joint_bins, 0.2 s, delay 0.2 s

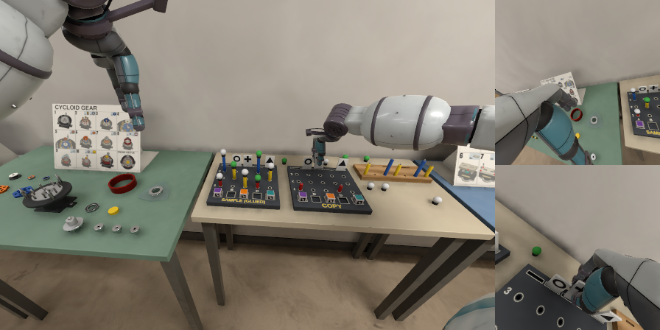R joints -29 99 48 96 60 -60 59, 694 -685 886, -9 -6 -99, 81 -58 -4, 0, tips 21 47 152, 34 67 154, 10 67 154. L joints 118 19 -54 105 55 -115 65, 717 -41 1208, 0 0 -100, -100 0 0, 119, tips 22 14 152, 30 -130 154, 6 -130 154. Torso joints 383. Base. Camera 229 -45 1351, 71 -42 -56, -50 -86 0

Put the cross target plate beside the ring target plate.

128 129 128 127 128 129 128 0 128 128 128 128 128 128 128 128 128 128 128 128 128 128 128 128 255 128 128 128 128 128 128 128 128 128 128 128 128 128
